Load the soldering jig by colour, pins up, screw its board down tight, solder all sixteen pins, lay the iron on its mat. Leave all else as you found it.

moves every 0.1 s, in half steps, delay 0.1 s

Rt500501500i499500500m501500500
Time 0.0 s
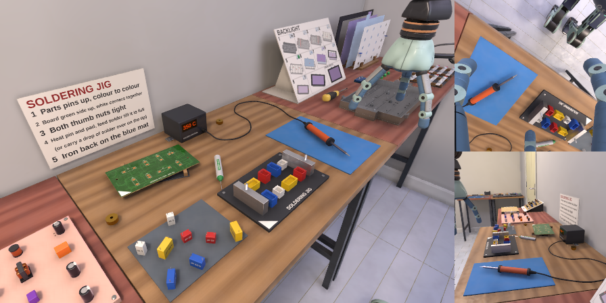C534 R595566392500600500435500424142t500418647i571541647m429541647e617475313

Rt500512500i490494500m510494500
hold
Rt500510499i491495499m509495499
Rt500507499i491495499m509495499
Rt500506500i490495500m510495500
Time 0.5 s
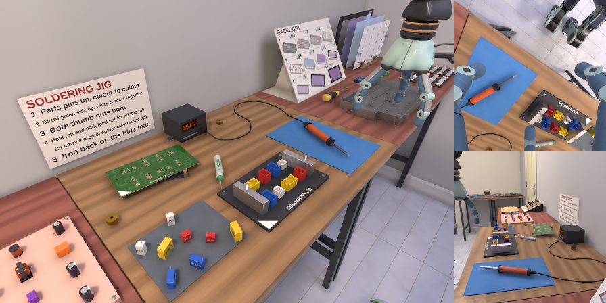C534 R595566392500600500435500424124t500430647i560535647m440535647e617475313

Rt500505500i490494500m510494500
Rt500506500i489494500m511494500
Rt500507500i490494500m510494500
Rt500508500i490494500m510494500
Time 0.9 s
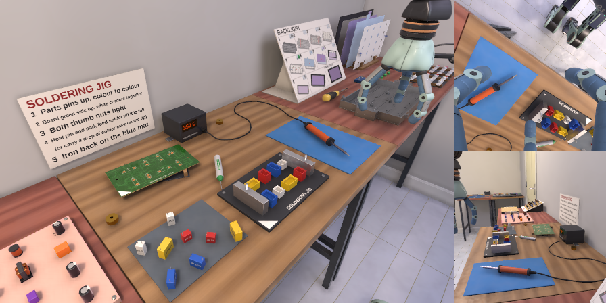C534 R595566392500600500435500424104t500437647i550529647m450529647e617475313

Rt500508500i490494500m510494500
Rt500509500i490494500m510494500
Rt500509500i490494500m510494500
Rt500511500i490494500m510494500
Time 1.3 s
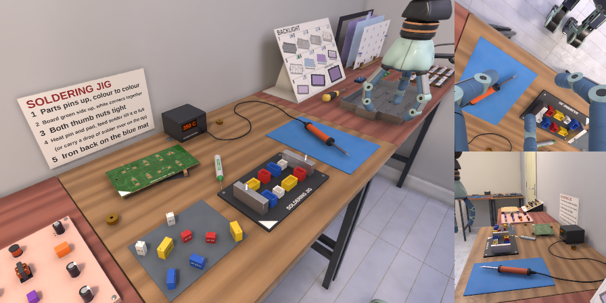C534 R595566392500600500435500424076t500448646i537521647m463521647e617475313

Rt500512500i490494500m510494500
Rt500512500i490494500m510494500
Rt500512500i495497500m505497500
Rt500512500i496497500m504497500
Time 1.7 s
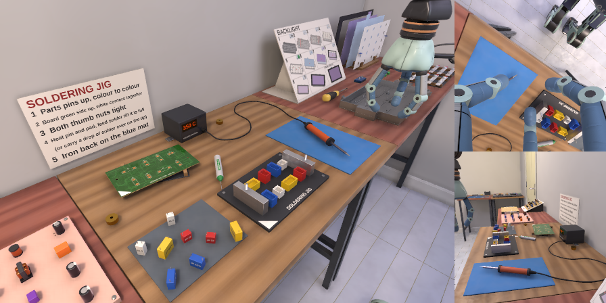C534 R595566392500600500435500424048t500462647i525515647m475515647e617475313

Rt500503500i498499499m502499499
Rt500507497i487493495m513493495
Rt500505500i499500500m501500500
Rt500509498i491495497m509495497
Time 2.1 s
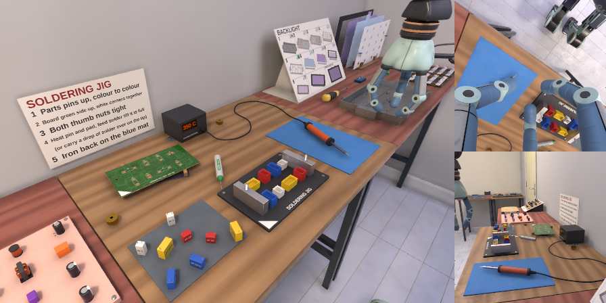C534 R595566392500600500435500424036t500471647i521512646m479512646e617475313

Rt500515495i485491492m515491492
Rt500500501i504502502m496502502
Rt500495503
hold
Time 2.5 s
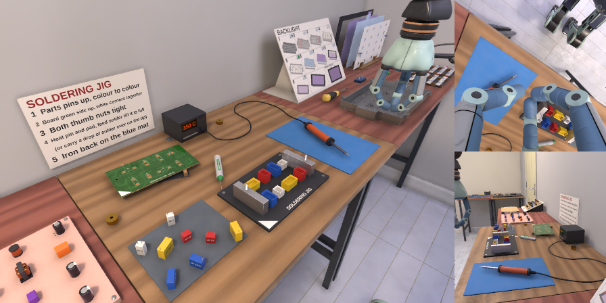C534 R595566392500600500435500424008t500484643i508505641m492505641e617475313

hold
hold
B501500500
B510501500
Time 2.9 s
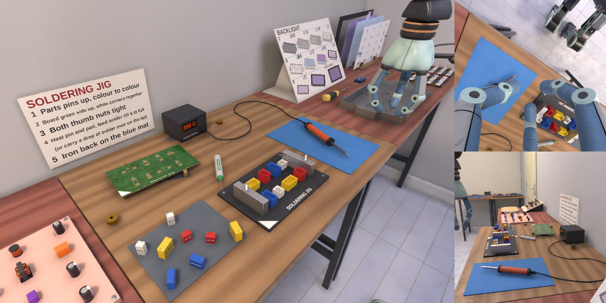C534 R595566392500600500435500424031t500476647i520512647m480512647e617475313

B525502500
B541503500
B551503500
B553503501
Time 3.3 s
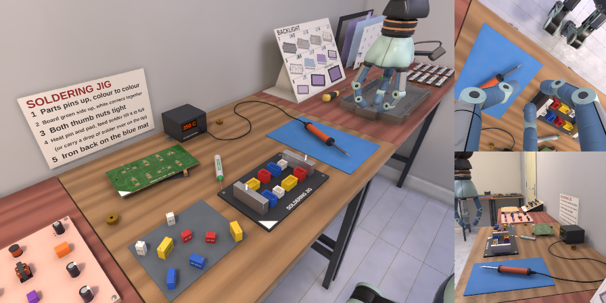C534 R585566399500600500435500424031t500476647i520512647m480512647e609475319

B550503501
B540503500
B524502500
hold
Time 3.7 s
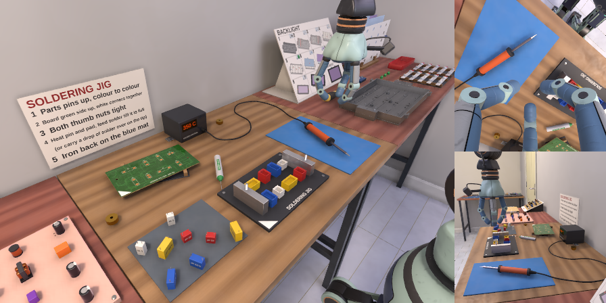C534 R568566412501600500435500424031t500476647i520512647m480512647e592475332

hold
hold
hold
hold
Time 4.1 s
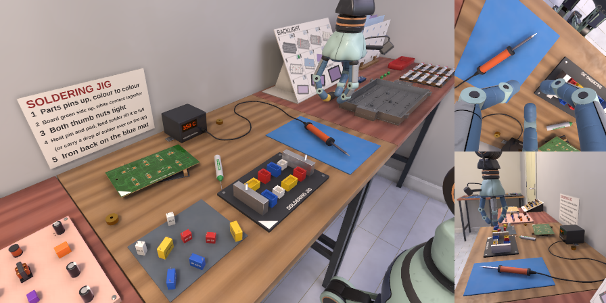C534 R569566412500600500435500424031t500476647i520512647m480512647e591475333

hold
hold
R488502490500506500500
R471504477500512500500
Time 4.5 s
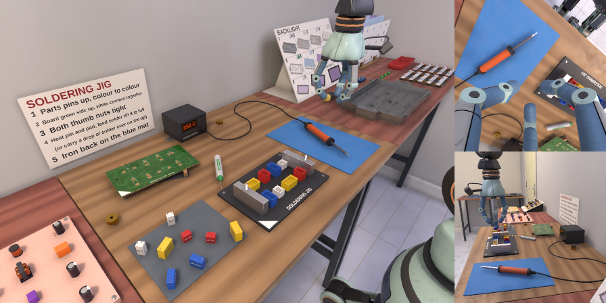C534 R568566412500600500434500425031t500476647i520512647m480512647e591475333

R449506456500522500500
R433510443500532500500
R423512435500536500500
R419512433500536502500
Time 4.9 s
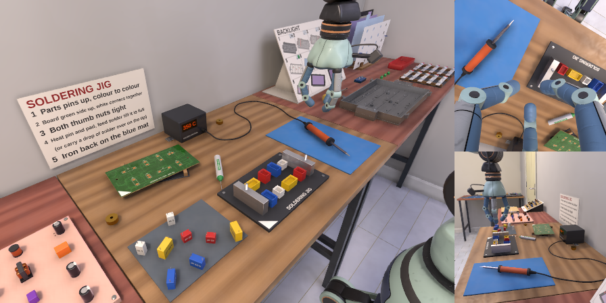C534 R556568402501600500421501438031t500476647i520512647m480512647e593475330

R417510432498536502500
R418510429498536502500
R418512429498538502500
R418512431498538502500
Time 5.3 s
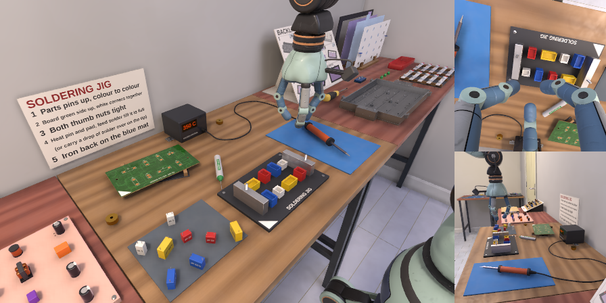C534 R539570387501600501408501462031t500476647i520512647m480512647e596475330

R419512433498536502500
R418512431498536500500
R418512429498538500500
R418512431498538502500
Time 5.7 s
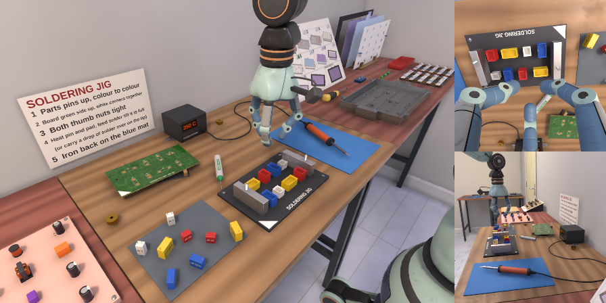C534 R524572374501600501401501485031t500476647i520512647m480512647e593475335

R417514432498538502500
R418512431498536502500
R416512430498538500500
R418512431498536500500
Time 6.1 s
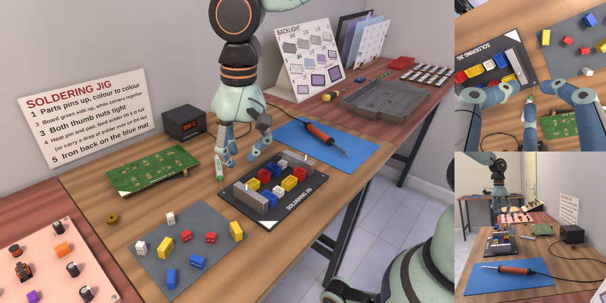C534 R504575357501600501401501517031t500476647i520512647m480512647e582478339

R426512438500534502500
R438510448500530502500
R454508462498520500500
R471506477498512500500
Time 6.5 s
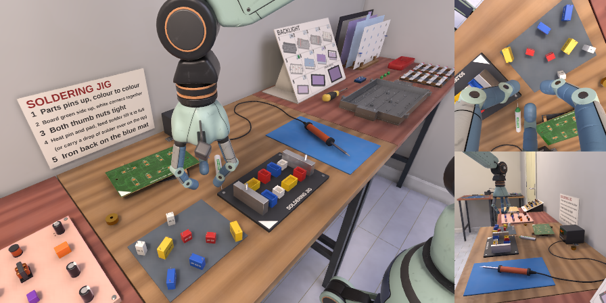C534 R489577345501600501408501539031t500476647i520512647m480512647e569482339

R488502490
hold
hold
hold
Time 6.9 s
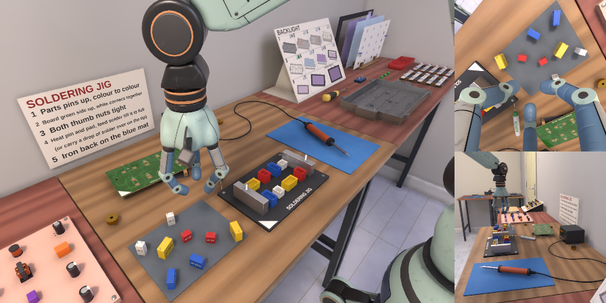C534 R487578343501600501410501543031t500476647i520512647m480512647e566483338

R506516497498494498500t500501499i499499499m501499499
R511532492497486494500t500505498i494496497m506496497
R518550487496478489500t500503500i498499500m502499500
R521560482495472485500t500505499i494497498m506497498
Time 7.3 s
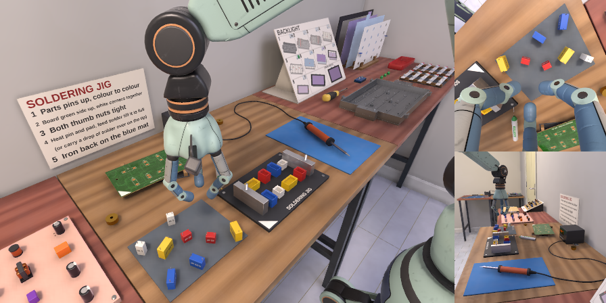C534 R488582341504600499407504536025t500479646i517510645m483510645e565483338

R518554485495468485500t500510496i487493494m513493494
R514542487495470485500t500499501i501501501m499501501
R509534492496480489500t500496502
R506526497
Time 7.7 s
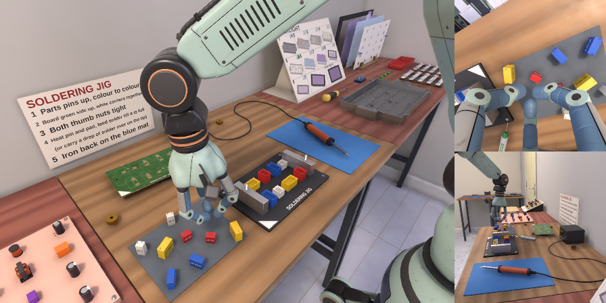C534 R492593338516599498402516515014t500483645i512507644m488507644e558487338

R502516500500498498500
hold
R500500500
hold
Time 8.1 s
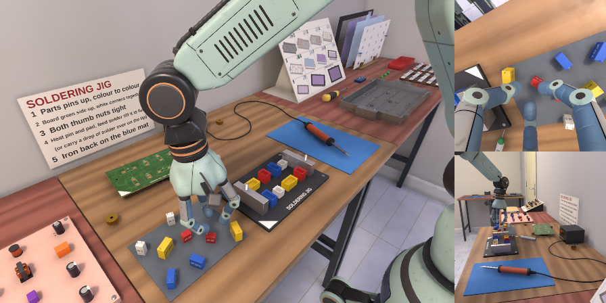C534 R493596338518598498402518513025t500479647i517510646m483510646e555489338

hold
hold
R502510498
R504520497
R504528497500498500500
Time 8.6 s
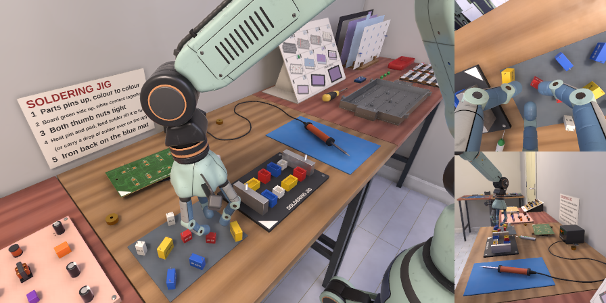C534 R493596338517598498402518513025t500479647i517510647m483510646e555489338

R504532497
R502530498
R502526500
R500522500
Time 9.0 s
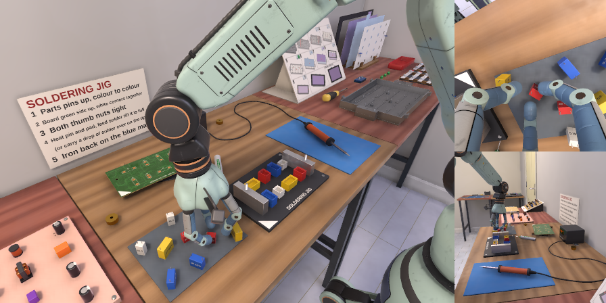C534 R494604337518598498402518512025t500479647i517510647m483510647e553490338

R500516500
R500508500
hold
hold
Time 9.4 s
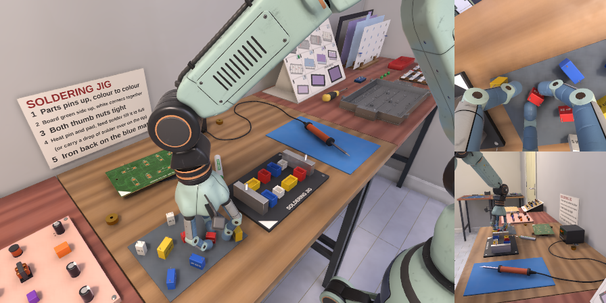C534 R494606337518598498402518512025t500479647i517510647m483510647e551492339

Rt500505500i496498500m504497500
hold
Rt500505500i496497500m504497500
Rt500502499i497498499m503499499
Rt500503498i496498498m504498498
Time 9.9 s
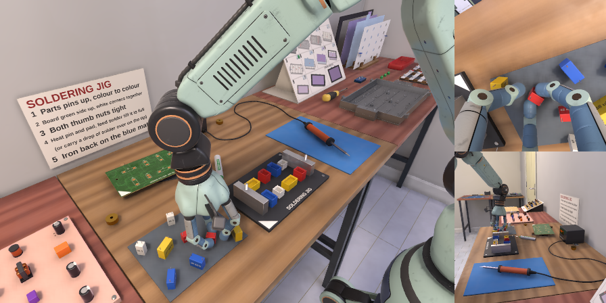C534 R494606337518598498402518512016t500484647i514508647m486508647e551491339

Rt500503499i496498498
hold
hold
hold
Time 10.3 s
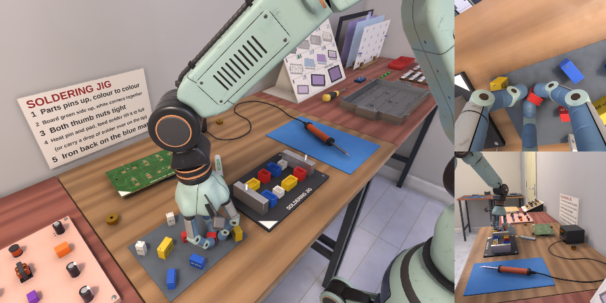C534 R494606337517598498402518512012t500487646i513507646m487506646e551491339

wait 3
R500498500
R500488500
R500474500
R503462504500504500500
R508454509500508500500
